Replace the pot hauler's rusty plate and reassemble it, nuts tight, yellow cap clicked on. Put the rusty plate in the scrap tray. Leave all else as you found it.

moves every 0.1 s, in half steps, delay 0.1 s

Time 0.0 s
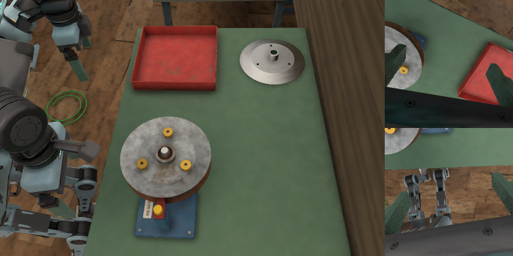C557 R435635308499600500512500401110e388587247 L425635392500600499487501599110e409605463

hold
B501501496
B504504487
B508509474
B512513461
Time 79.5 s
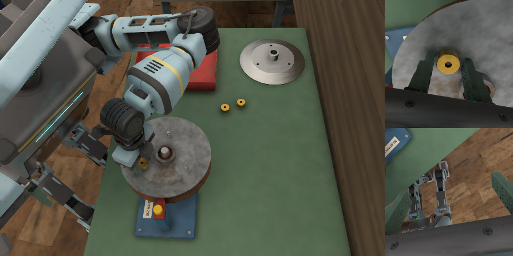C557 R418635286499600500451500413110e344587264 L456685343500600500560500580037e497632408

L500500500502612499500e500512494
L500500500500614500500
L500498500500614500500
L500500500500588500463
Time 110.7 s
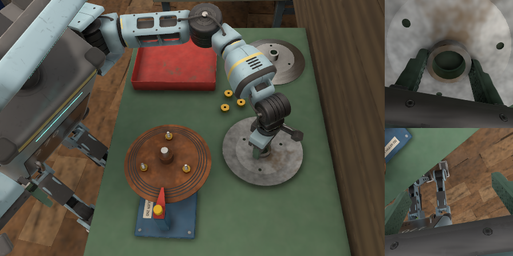C557 R418635286499600500451500413110e344587264 L544717370500600499436499423056e501646432

hold
hold
hold
L501490502
L501468502
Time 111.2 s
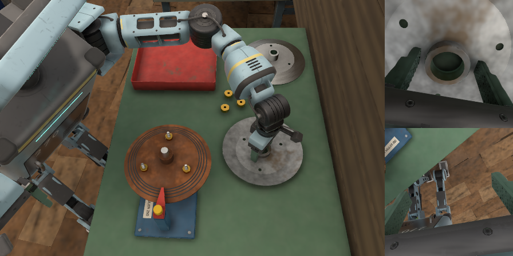C557 R418636286499600500450500413110e344587264 L543718369500600499436499423074e501646432

L498438499500502500500
L494412495500508500500
L483396486500514500500
L467392474500518500500
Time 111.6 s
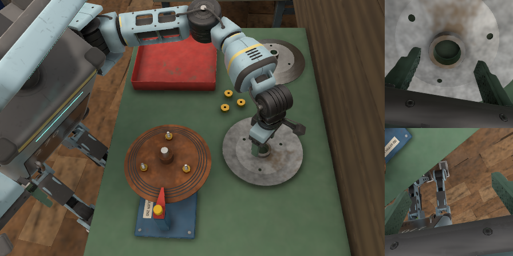C557 R418635286499600500450500413110e344587264 L542703369500600499433499426074e501638434

L451402460500518500464e492446486
L435416448502518499500
L421434438502520499500
L411454430501520502500
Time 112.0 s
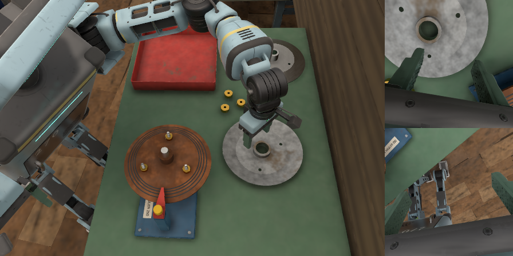C557 R417635286499600500451500413110e344587264 L530683359501600499423500436051e499628429

L406468427501516502500
L405480426500516500500
L405488424500516500500e486482439
L403494424498514501500e484482438
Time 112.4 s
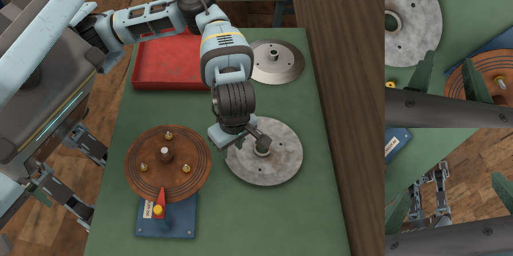C557 R418636286499600500450500413110e344587264 L508676341501600499415500448038e497624417

L403498424498514501500e482488430
L403498424501514502500e478494423
L403502424501514502500e473496420
L403502424498516501500e467494424
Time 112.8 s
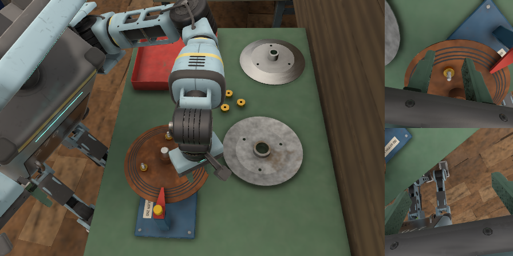C557 R418636286499600500451500413110e344587264 L489676326500600500410500456038e492622401

L411506430498514501500
L424512441500512500500
L448524459500510500500
L476542482
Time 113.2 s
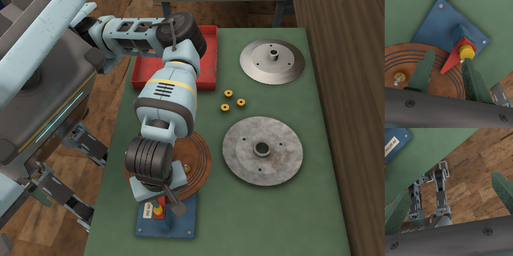C557 R417635286499600500450500413110e344587264 L471678312500600499406500466038e485622387

L495540497
L502520501
hold
hold
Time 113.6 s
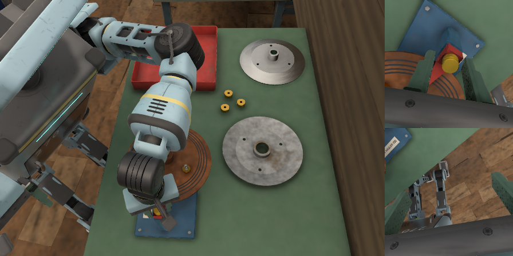C557 R418635286499600500451500413110e344587264 L470684311500600499406500467038e486625386

hold
L496502501
L494502502500500500462
hold
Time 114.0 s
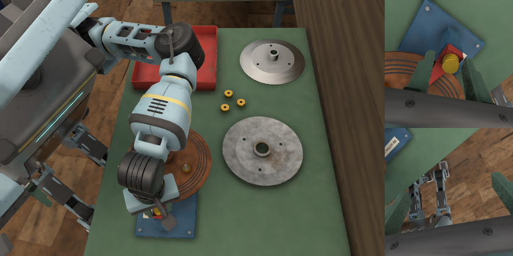C557 R418635286499600500450500413110e344587264 L469685311500600499406500467037e486625386

hold
hold
L500496500
L502474499
L508452500500498500500
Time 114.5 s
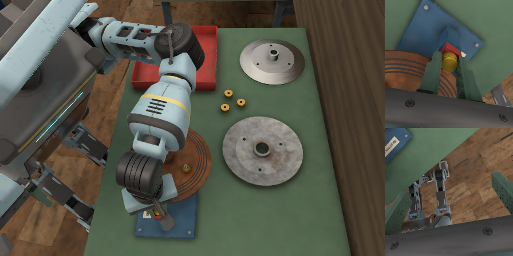C557 R418636286499600500450500413110e344587264 L469685311500600499406500467020e486624386

L542450500500490500500
L581472499500482500500
L610490497500476500500
L620502496500476500500
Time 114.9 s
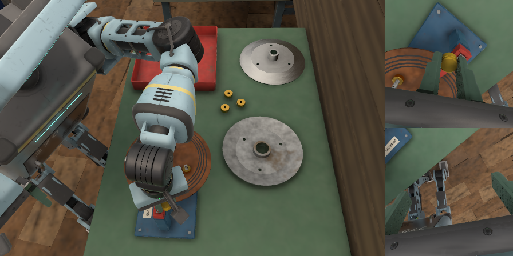C557 R417635286499600500451500413110e344587264 L481676311500600499409499458020e486623388

L616520497499474498500
L608542500499472498500
L591570498499470498500
L570594498499470498500
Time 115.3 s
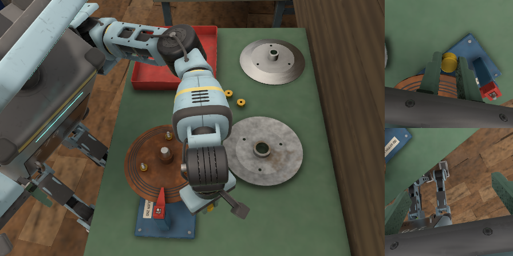C557 R417635286499600500450500413110e344587264 L505682311499600499420499440020e487631386

L545612497499472498500
L527616498499474498500
L512606499499478498500
L504588499500482500500e495542491
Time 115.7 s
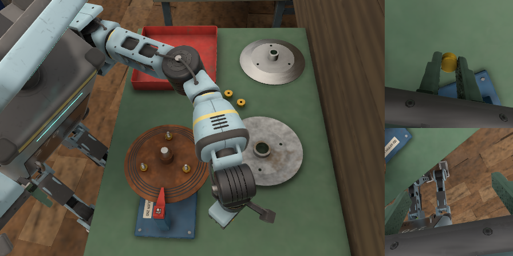C557 R418635286499600500451500413110e344587264 L514706311500600499434500425020e488645383

L500568500e494530495
L500552500
L499530498
hold
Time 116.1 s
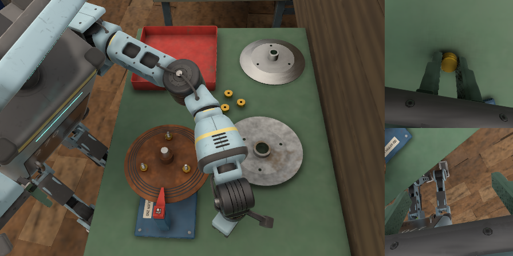C557 R417635286499600500451500413110e344587264 L515719311500600499439499421020e487650381

hold
hold
L498506501500500500518
hold
hold
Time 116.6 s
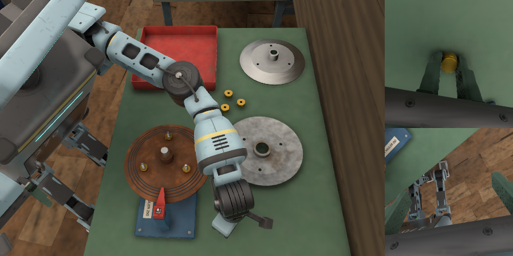C557 R417636286499600500451500413110e344587264 L515720311500600500439500421032e487650381

L499502498
L499494498
L499478498
L500450500500508500500
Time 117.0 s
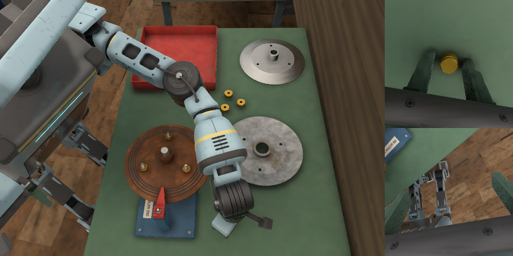C557 R417635286499600500450500413110e344587264 L514719311500600499439499421038e487649381

L498418501500520500500
L490396501500534500500
L477386500500542500500
L461390501500546500504
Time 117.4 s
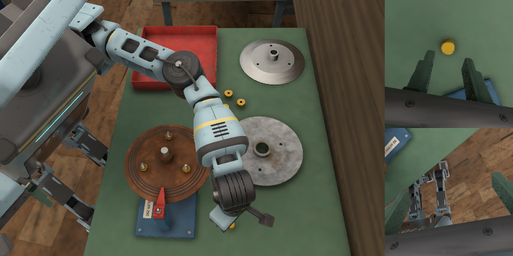C557 R418635286499600500450500413110e344587264 L513700311500600499425499434038e488638384

L440398501500550500500
L419418501500552500500
L398444501500550500500
L384470501502544501500
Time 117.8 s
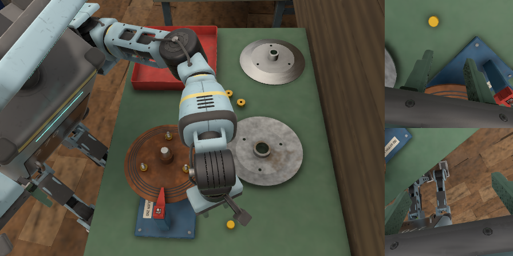C557 R417635286499600500451500413110e344587264 L498680311501600498406500466042e488627388

L380490502502542501500e491478496
L392512502501538502500e492488494
L415534502501536502500
L446548501501526502500
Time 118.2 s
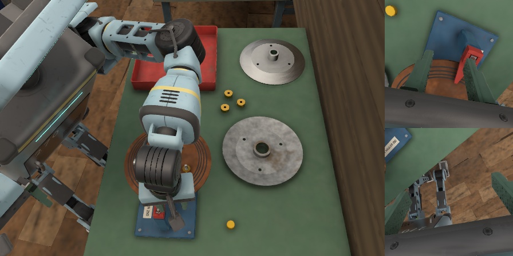C557 R417636286499600500450500413110e344587264 L474679311500600499400500497042e486624387

L477554500501512502500
L498542499
L502520499
L500504500
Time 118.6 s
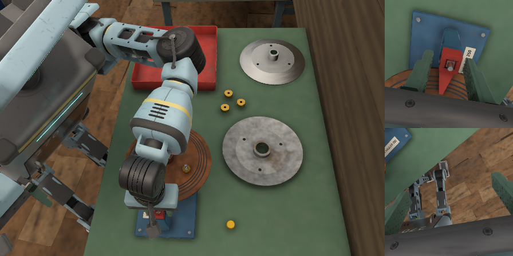C557 R418635286499600500451500413110e344587264 L469689311500600500400500506042e487629386

hold
hold
L500502500
L498502499500500500460
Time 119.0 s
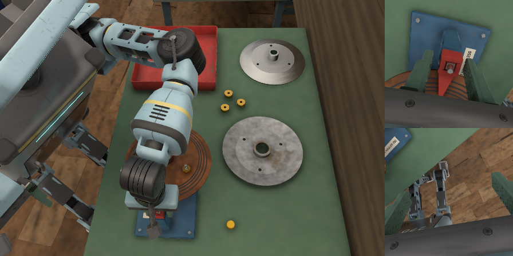C557 R418635286499600500451500413110e344587264 L469689311500600500400500505042e487629386

L498502499500500500460
L500500500500500500468
hold
L500494500
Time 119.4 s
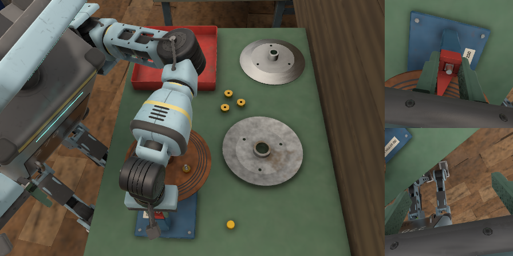C557 R417635286499600500450500413110e344587264 L469689311500600500400500505025e487629386

L500466500
L506438500499498498500
L540440509499486498500
L576460517500474500500
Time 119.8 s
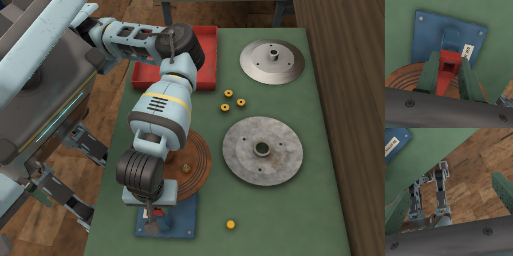C557 R417635286499600500450500413110e344587264 L472680312500600499400500501025e486624388

L603478524500470500500
L614490527500468500500
L616496527500468500500
L614502527500468500500
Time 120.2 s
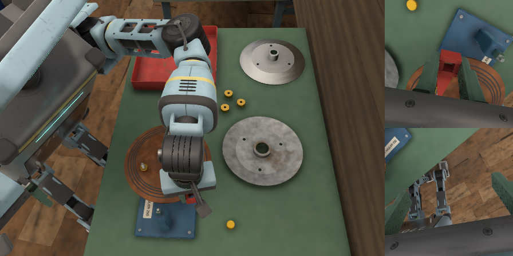C557 R418635286499600500451500413110e344587264 L496676317500600499403499478025e490625394

L612518526499466498500
L605540524499464498500
L585570521500460500500
L563592515500460500500e510546497
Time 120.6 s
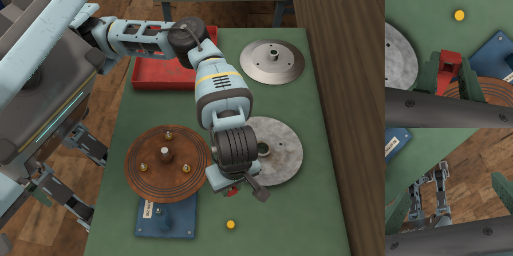C557 R418635286499600500450500413110e344587264 L519688323499600499414499448025e493632396

L542608509501462498500e505548494
L524610505499466498500
L511600503499472498500
L505584503500478500500
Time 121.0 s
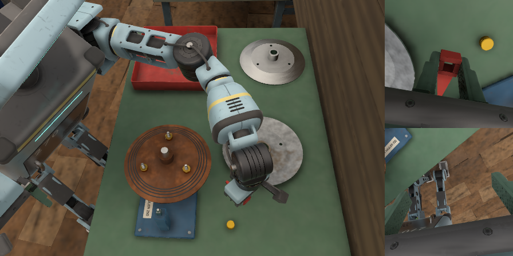C557 R418636286499600500450500413110e344587264 L524708325500600499428500431025e494643395

L500566500500488500500
L500552500
L499528498
hold
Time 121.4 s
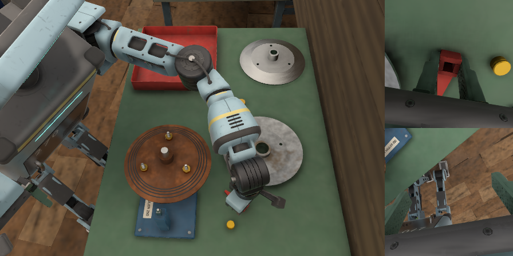C557 R417635286499600500450500413110e344587264 L525719325500600500432500427025e494649393

hold
hold
L498506501500500500517
hold
hold
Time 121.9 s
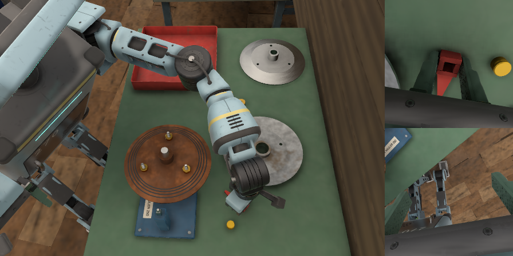C557 R418636286499600500450500413110e344587264 L525719325500600500432500427042e494649394

hold
L499490498
L502476499
L500450500500504500500
